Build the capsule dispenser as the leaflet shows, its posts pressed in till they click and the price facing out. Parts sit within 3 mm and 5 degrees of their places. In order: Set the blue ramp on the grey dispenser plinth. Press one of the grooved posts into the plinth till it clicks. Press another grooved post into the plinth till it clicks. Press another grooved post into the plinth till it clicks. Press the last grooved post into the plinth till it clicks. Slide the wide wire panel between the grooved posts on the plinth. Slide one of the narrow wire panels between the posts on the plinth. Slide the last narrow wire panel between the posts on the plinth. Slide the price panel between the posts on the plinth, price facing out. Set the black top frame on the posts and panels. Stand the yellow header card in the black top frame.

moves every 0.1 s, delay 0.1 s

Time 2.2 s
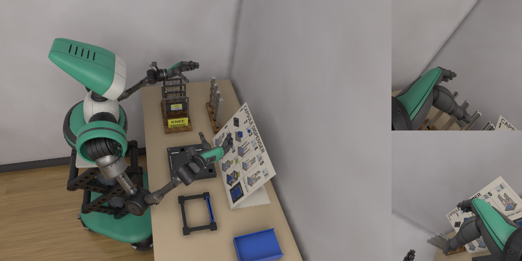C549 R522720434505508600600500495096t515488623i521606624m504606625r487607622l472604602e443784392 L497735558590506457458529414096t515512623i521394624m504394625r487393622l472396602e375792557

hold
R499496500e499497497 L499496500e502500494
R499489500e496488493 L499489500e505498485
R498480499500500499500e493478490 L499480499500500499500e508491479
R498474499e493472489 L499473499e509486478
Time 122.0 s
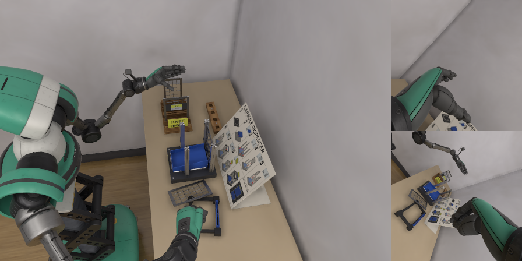C549 R504701334544583533477475594000t515546622i525550626m505547624r490540560l479540554e425714294 L481696496593497463465528411096t515512623i521394624m504394625r487393622l472396602e372768478

Rm500502501l500501498
Ri500501500r500502499l500501500
Rr500501501l500500501
Rt499500500
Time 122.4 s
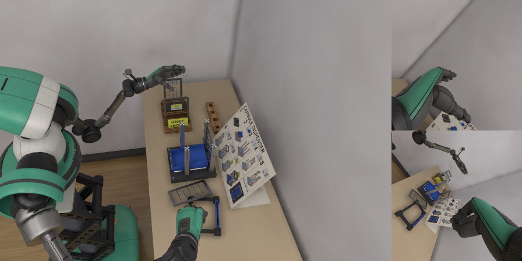C549 R504701333544583533477475594000t515543622i524548625m505548624r490541558l479541553e425714294 L481696495593497463465529411096t515512623i521394624m504394625r487393622l472396602e372768478

Rt499500500i501502501m500503502r500500502l500499501
hold
R500504502498499499500t499497500i502504501m500504501l500500501
R501510505495498498500t499490501i502509502m500511502r500500502l501500502
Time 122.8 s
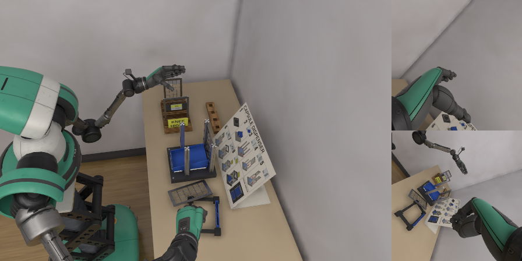C549 R504701334544583533477475594000t515543622i525550626m505549625r490542560l478540554e425714294 L481696495593497463465529411096t515512623i521394624m504394625r487393622l472396602e372768478

R502518510490496497500t499484501i502514501m499517501r499501503l500500502
R503525513486495495500t500486501i501518501m500515501r499501503
R503529516484493494500i500515500m501509500r500500502l500500502
R502531516483493494500i499506499
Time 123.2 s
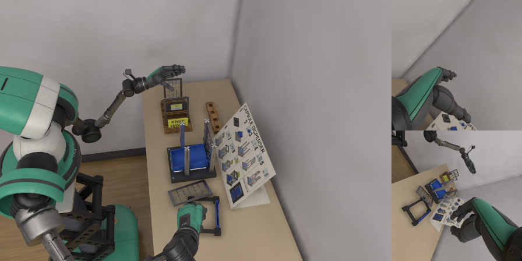C549 R505710337547585523470491595023t514527623i526564627m504566626r490542563l478540556e425715295 L481696495593497463465529411096t515512623i521394624m504394625r487393622l472396602e372768478

R501530516483492494500t500500501r500499501l500500502
R500529516483492493500i499498499m500499500r500499501
R499528516484491493500r500499501
R498527516485490493500t501501500i499500500r500499501
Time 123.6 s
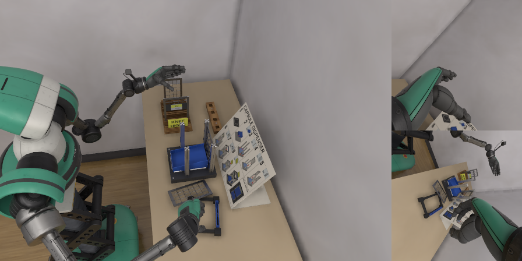C549 R505722344553584507460518590026t514526624i525567626m505567626r490541565l478540559e426718296 L481696495593497463465529411096t515512623i521394624m504394625r487393622l472396602e372768478

R497526516485489493500i499499499m501499499r500499501
R496526516485489493500l501499501
R495525515486489493500
R494523515487488493500
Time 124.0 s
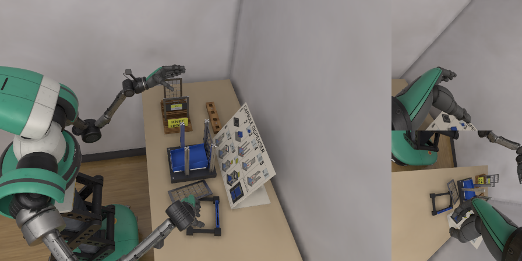C549 R504733350561579499449540576024t515527624i524566625m506566625r490540566l478539559e426720297 L481696495593497463465529411096t515512623i521394624m504394625r487393622l472396602e372768478

R493522516487488493500
R492522516487487493500
R491521517488487493500
R490520517489486493500
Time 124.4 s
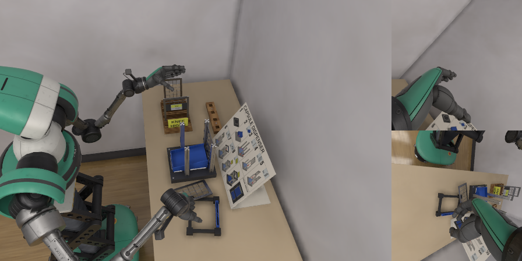C549 R502742356569572496442559557024t515527624i524566625m506566625r490540566l479539560e426723298 L481696495593497463465529411096t515512623i521394624m504394625r487393622l472396602e372768478

R489519517489486493500
R488518517489486493500
R487517518490485493500
R487517519491484493500
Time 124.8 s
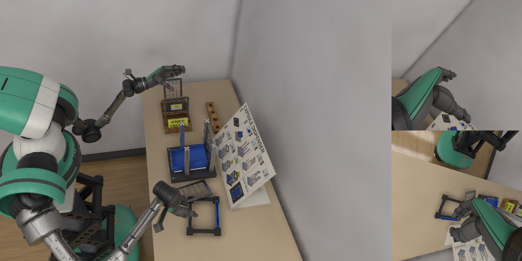C549 R497750363577564500440572535024t515527624i524566625m506566625r490540566l479539560e425725299 L481696495593497463465529411096t515512623i521394624m504394625r487393622l472396602e372768478

R485516519491484493500
R484515519491484493500
R482514519492484493500
R481513519492484493500
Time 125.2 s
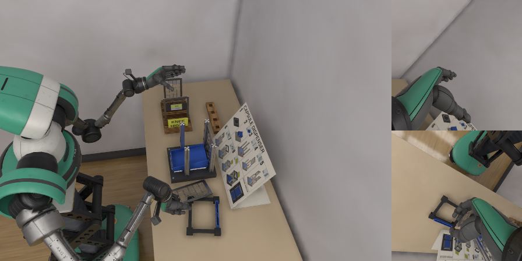C549 R492756372582556511443581511024t515527624i524566625m506566625r490540566l479539560e425727299 L481696495593497463465529411096t515512623i521394624m504394625r487393622l472396602e372768478

R480511520493484493500
R479511521493483493500
R477510521494483493500
R475509522495483493500
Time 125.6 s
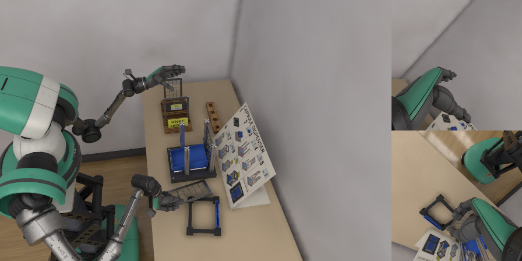C549 R483761381583550525451587489024t515527624i524566625m506566625r490540566l479539560e424729300 L481696495593497463465529411096t515512623i521394624m504394625r487393622l472396602e372768478

R474510522495483493500
R474513523495483493500
R479524521496485494500
R487538519497488496500
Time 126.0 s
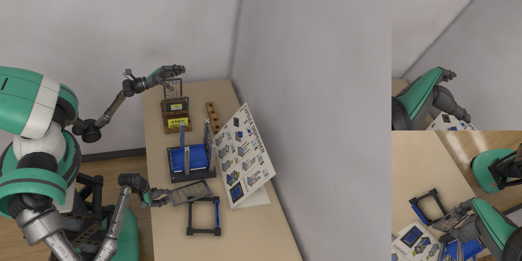C549 R472766391580544542465590473024t515527624i524566625m506566625r490540566l479539560e423733301 L481696495593497463465529411096t515512623i521394624m504394625r487393622l472396602e372768478

R496549513498492498500
R502552509499495499500
R505545505
R504533502
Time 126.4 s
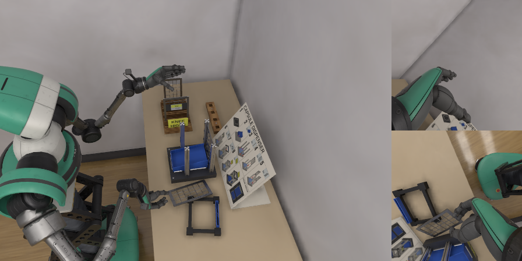C549 R471786396576542549471590467024t515527624i524566625m506566625r490540566l479539560e421739304 L481696495593497463465529411096t515512623i521394624m504394625r487393622l472396602e372768478

R503519500
R501508500
hold
hold
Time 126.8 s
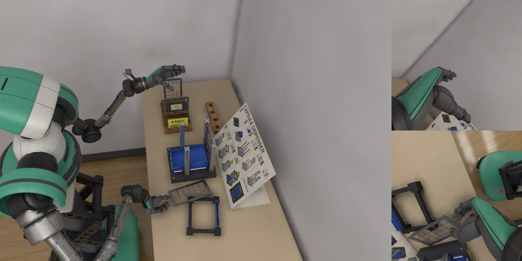C549 R472793397576542549471590467024t515527624i524566625m506566625r490540566l479539560e420741305 L481696495593497463465529411096t515512623i521394624m504394625r487393622l472396602e372768478

hold
R502500500499500502500
R503501501498500504500
R503502502497500505500
R502502502496501506500
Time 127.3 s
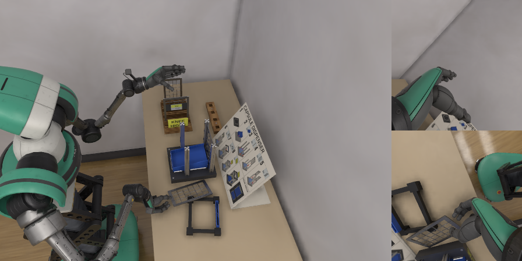C549 R473793397574547548467588465024t515527624i524566625m506566625r490540566l479539560e422741307 L481696495593497463465529411096t515512623i521394624m504394625r487393622l472396602e372768478

R503502502496501506500
R503502502497501506500
R503502501497500506500
R503502502496500506500
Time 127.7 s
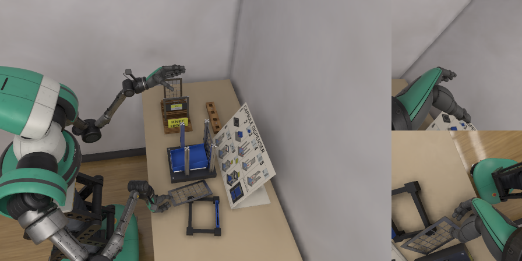C549 R474795398570556545459583461024t515527624i524566625m506566625r490540566l479539560e425741310 L481696495593497463465529411096t515512623i521394624m504394625r487393622l472396602e372768478

R505503502496500506500
R505504503497501505500
R507504503
R507503503500500501500
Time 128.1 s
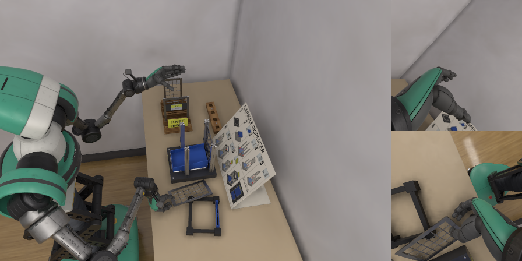C549 R476796399567562542454578458024t515527624i524566625m506566625r490540566l479539560e427742314 L481696495593497463465529411096t515512623i521394624m504394625r487393622l472396602e372768478

R507501502
R506500502
R506500503
R505500503
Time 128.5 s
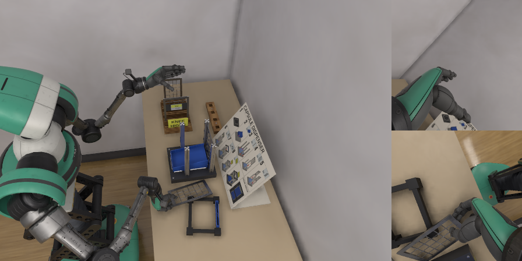C549 R478797400566562542454578458024t515527624i524566625m506566625r490540566l479539560e428742316 L481696495593497463465529411096t515512623i521394624m504394625r487393622l472396602e372768478

hold
hold
hold
R501499501
R501498502500500499500
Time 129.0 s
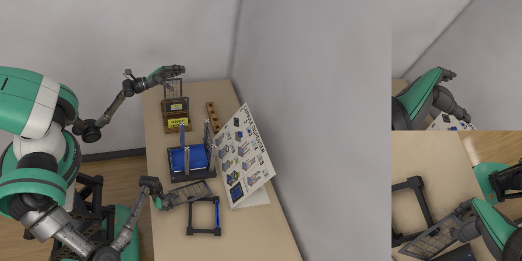C549 R479797400566562542454578458024t515527624i524566625m506566625r490540566l479539560e429742317 L481696495593497463465529411096t515512623i521394624m504394625r487393622l472396602e372768478

R501498501500500498500
R500497500501500498500
R500497499501500497500
R500496499501500497500
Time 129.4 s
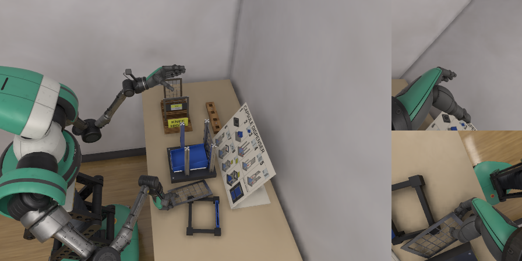C549 R480796400568559542456580459024t515527624i524566625m506566625r490540566l479539560e428741316 L481696495593497463465529411096t515512623i521394624m504394625r487393622l472396602e372768478

R500497500501500497500
R500496500502500497500
R500496500502501496500
R500495499503501495500
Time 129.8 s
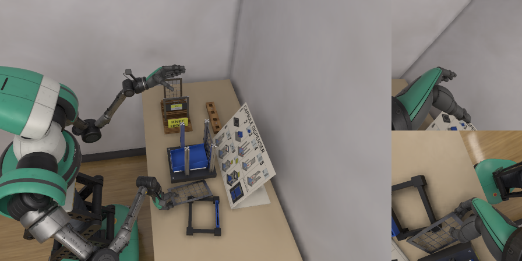C549 R480794400571555543460583461024t515527624i524566625m506566625r490540566l479539560e428741315 L481696495593497463465529411096t515512623i521394624m504394625r487393622l472396602e372768478

R500495500503500495500
R500495499503500496500
R500495500503500496500
R500495500503501495500
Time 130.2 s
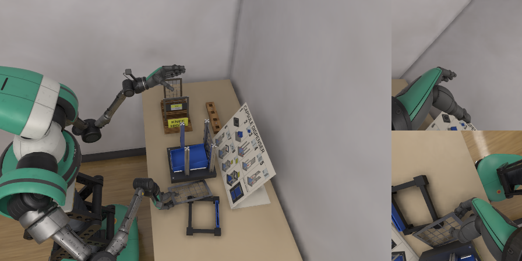C549 R480792400575549546465587464024t515527624i524566625m506566625r490540566l479539560e426741312 L481696495593497463465529411096t515512623i521394624m504394625r487393622l472396602e372768478

R500496500503501495500
R500495500503500496500
R500495499503500496500
R500496499502500497500
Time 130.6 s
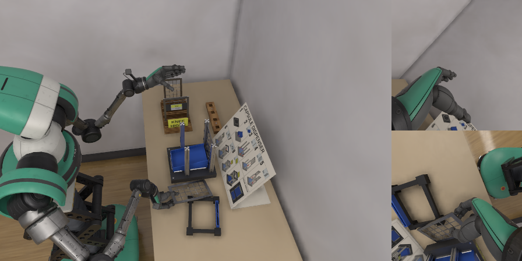C549 R480790400578542547471590468024t515527624i524566625m506566625r490540566l479539560e425741310 L481696495593497463465529411096t515512623i521394624m504394625r487393622l472396602e372768478

R500498500501500498500
hold
hold
R499504500499500501500
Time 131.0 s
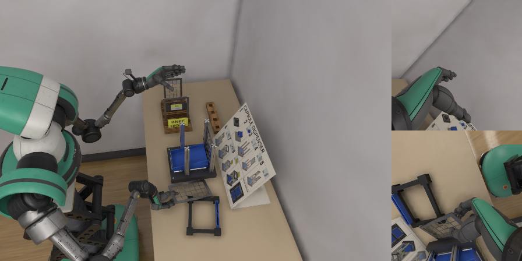C549 R480789400579540547472591469024t515527624i524566625m506566625r490540566l479539560e424741310 L481696495593497463465529411096t515512623i521394624m504394625r487393622l472396602e372768478

R498507499498499503500
R498509499498499504500
R499508500498499503500
R499506500498499503500
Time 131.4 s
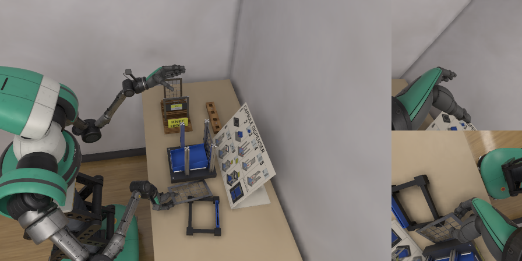C549 R480793400576545547469589466024t515527624i524566625m506566625r490540566l479539560e425742311 L481696495593497463465529411096t515512623i521394624m504394625r487393622l472396602e372768478

R499504500498499504500
R499503501498499504500
R499503501498499503500
R499502500498500503500
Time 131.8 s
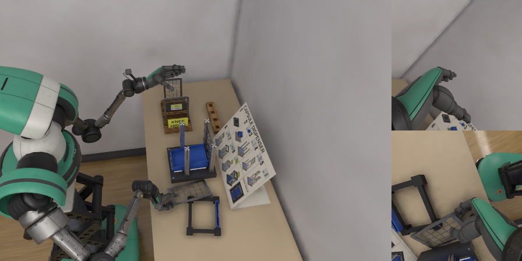C549 R479795400573550547465586463024t515527624i524566625m506566625r490540566l479539560e426742312 L481696495593497463465529411096t515512623i521394624m504394625r487393622l472396602e372768478

R499502500498501502500
R499501501498501501500
R499501501499502500500
R499500501499502499500
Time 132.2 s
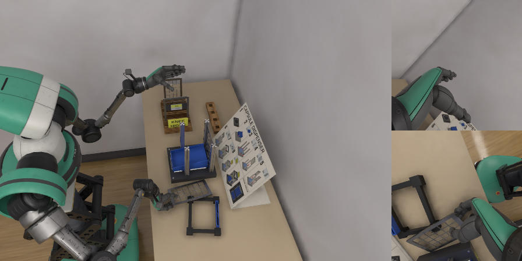C549 R479795400573552544463585462024t515527624i524566625m506566625r490540566l479539560e426742314 L481696495593497463465529411096t515512623i521394624m504394625r487393622l472396602e372768478

R498500501499502499500
R498500501499502499500
R498500500500502499500
R498500500500502500500
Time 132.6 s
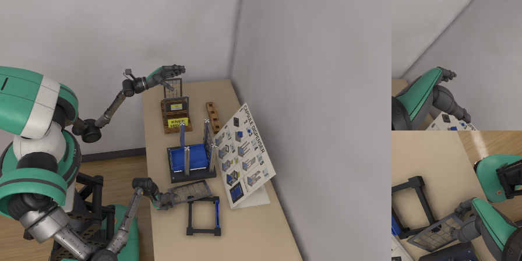C549 R478795401575551542463585462024t515527624i524566625m506566625r490540566l479539560e426743315 L481696495593497463465529411096t515512623i521394624m504394625r487393622l472396602e372768478

R498500501499502500500
hold
hold
hold
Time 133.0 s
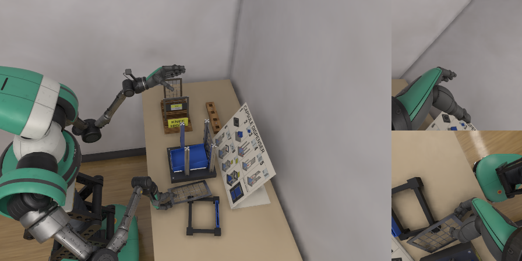C549 R478796401576552540462585462024t515527624i524566625m506566625r490540566l479539560e427743315 L481696495593497463465529411096t515512623i521394624m504394625r487393622l472396602e372768478

hold
R500500499500500502500
R500500499500499503500
hold
R501500500500499502500
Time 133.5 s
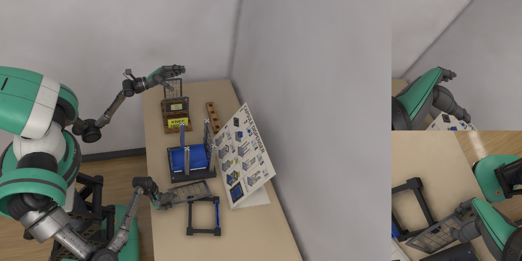C549 R478796401574554540460584462024t515527624i524566625m506566625r490540566l479539560e427743315 L481696495593497463465529411096t515512623i521394624m504394625r487393622l472396602e372768478

R501501500501499503500
hold
R500500500500500502500
R500500500499500502500
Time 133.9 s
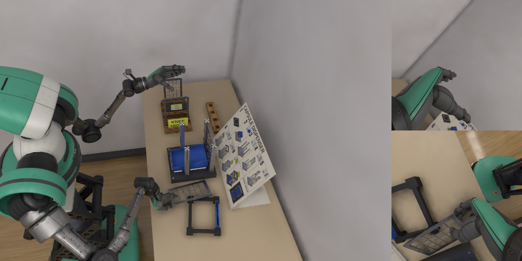C549 R478796401572556541458582462024t515527624i524566625m506566625r490540566l479539560e427743315 L481696495593497463465529411096t515512623i521394624m504394625r487393622l472396602e372768478

R501500501499500502500
R500500501499501502500
R499500502498502502500
R499500502498502502500
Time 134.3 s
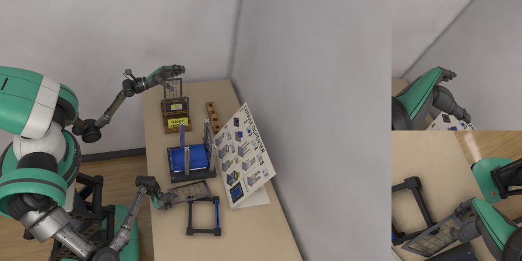C549 R478797401571559539455580461024t515527624i524566625m506566625r490540566l479539560e428743317 L481696495593497463465529411096t515512623i521394624m504394625r487393622l472396602e372768478

R499500503498502501500
R499500502498502501500
R499500502498502501500
R500499502499502501500
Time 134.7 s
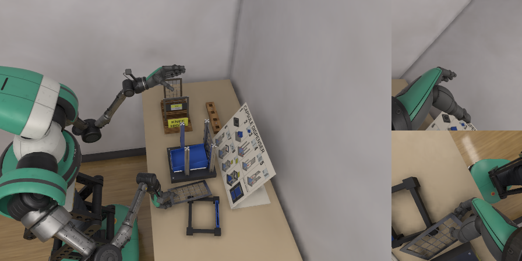C549 R478797402571561536453578460024t515527624i524566625m506566625r490540566l479539560e429743320 L481696495593497463465529411096t515512623i521394624m504394625r487393622l472396602e372768478

R500498502500502500500
R499497502500501499500
R499496501500500498500
R499497501501501498500
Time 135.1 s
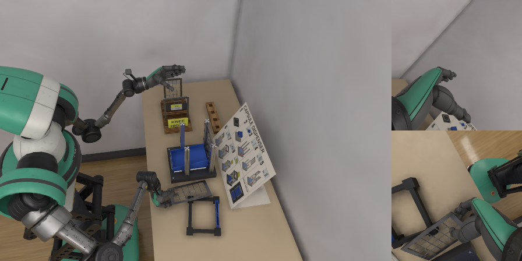C549 R478796403572560535453579461024t515527624i524566625m506566625r490540566l479539560e429743320 L481696495593497463465529411096t515512623i521394624m504394625r487393622l472396602e372768478

R499497500501502498500
R499498500501501497500
R499497500501501497500
R499497500502501496500
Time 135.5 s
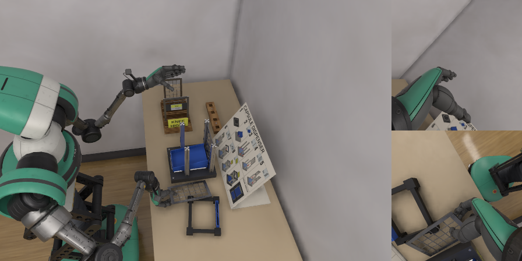C549 R477795403575557534455581463024t515527624i524566625m506566625r490540566l479539560e429744320 L481696495593497463465529411096t515512623i521394624m504394625r487393622l472396602e372768478

R500495500502501495500
R500495500502500495500
R500495500503500495500
R500496500503500495500
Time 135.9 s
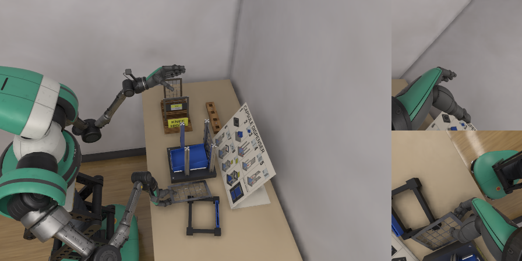C549 R478793403579551535460585466024t515527624i524566625m506566625r490540566l479539560e428744318 L481696495593497463465529411096t515512623i521394624m504394625r487393622l472396602e372768478

R500495500503500495500
R500494500503501495500
R500495499502501495500
R500495499502500495500
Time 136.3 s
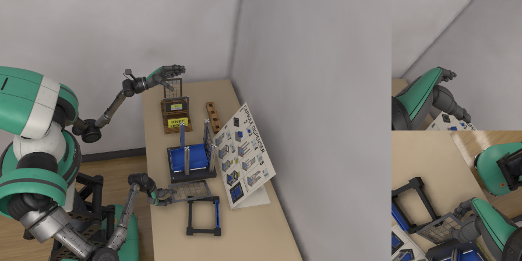C549 R478790403582543536467589469024t515527624i524566625m506566625r490540566l479539560e427744316 L481696495593497463465529411096t515512623i521394624m504394625r487393622l472396602e372768478

R500496500502500496500
hold
R500499500
hold
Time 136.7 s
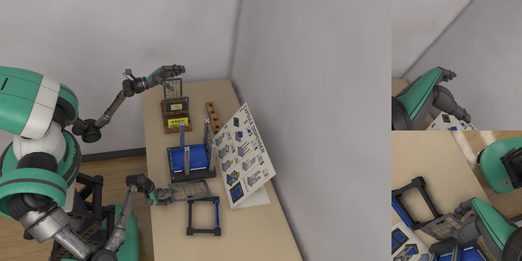C549 R478789403584540537470591471024t515527624i524566625m506566625r490540566l479539560e426744315 L481696495593497463465529411096t515512623i521394624m504394625r487393622l472396602e372768478

hold
Rt500504500i500497500m500495500
hold
Rt500504500i500496500m500495500
Rt500504500i500496500m500494499
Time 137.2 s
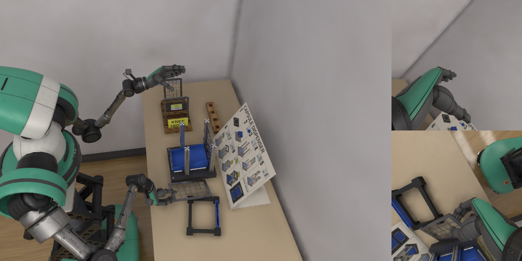C549 R478789403584540537470591471017t515531624i524563625m506562626r490540566l479539560e426744315 L481696495593497463465529411096t515512623i521394624m504394625r487393622l472396602e372768478

Rt500504500
Rt500504500i500496500m500495500
Rt500504500i500496500m500495500
Rt500504500i500496500m500495500
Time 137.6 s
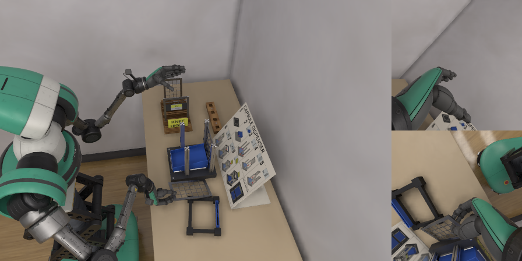C549 R478789403584540537470591471007t515535624i524558625m507557626r490540566l479539560e426744315 L481696495593497463465529411096t515512623i521394624m504394625r487393622l472396602e372768478

Rt500504500i500496500m500494500
Rt500504500i500496500
Rt500499500i500496500m500500499
Rt500502499m500498498
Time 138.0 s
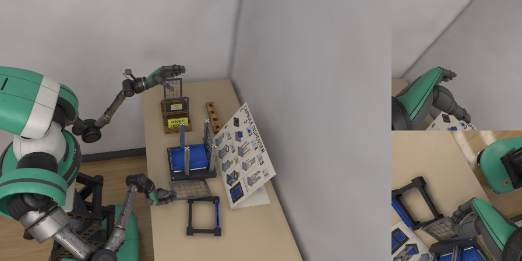C549 R478789403584540537470591471002t515537625i524554626m507553626r490540566l479539560e426744315 L481696495593497463465529411096t515512623i521394624m504394625r487393622l472396602e372768478

Rt502523491i497491496m498487494r500501499l500500499
Rt506543475i495482490m497478487r500500497l500500497
Rt510553460i493474484m497473481l501500497
Rt510551461m498473480r500500497
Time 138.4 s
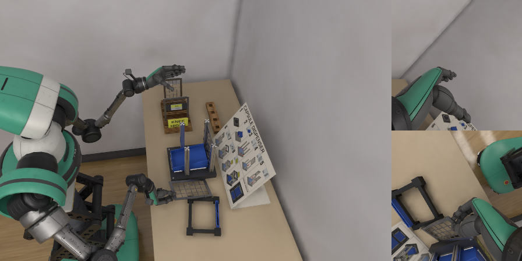C549 R478789403584540537470591471000t515540624i523553625m506552625r490540563l479539557e426744315 L481696495593497463465529411096t515512623i521394624m504394625r487393622l472396602e372768478

Rr500500497l501501497
hold
Rr500500497l500500498
Rr500501497l500500498
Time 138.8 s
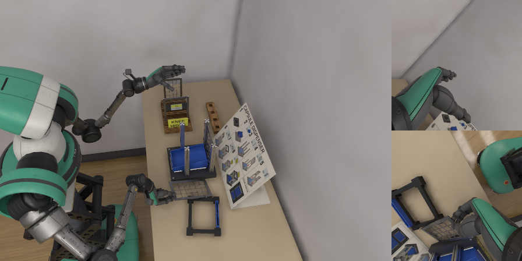C549 R478789403584540537470591471000t516540623i524553625m506552625r490540560l479540554e426744315 L481696495593497463465529411096t515512623i521394624m504394625r487393622l472396602e372768478

hold
R500495500501501501500
R500486500501501503500t509549462r500501498l500501498
R501478499500502505500
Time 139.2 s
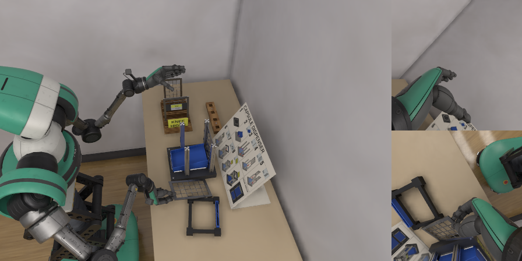C549 R478787403583541537468590472000t516540623i524553625m506552625r490541558l479540552e427743315 L481696495593497463465529411096t515512623i521394624m504394625r487393622l472396602e372768478

R502474499500502506500
R503471500500502506500r499501499l500501499
R503471500501503506500
R504471500501504507500
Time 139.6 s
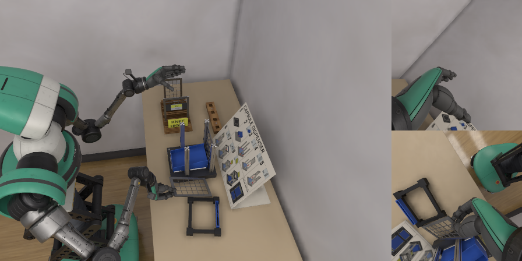C549 R479776402580549534459587473000t516540623i524553625m506552625r490542556l478541551e430739316 L481696495593497463465529411096t515512623i521394624m504394625r487393622l472396602e372768478

R507472500501506508500
R510472501500508508500
R513474502501509508500
R515475503501511509500
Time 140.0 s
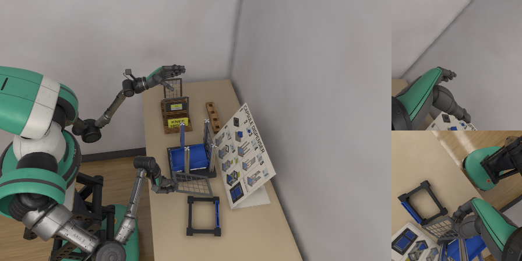C549 R483765402577558527446582479000t516540623i524553625m506552625r490542556l478542551e435736322 L481696495593497463465529411096t515512623i521394624m504394625r487393622l472396602e372768478

R516476503501512510500
R516476504501512509500
R517477503501512509500t508549463r500501500e515482519
R516478503501512509500e515476516
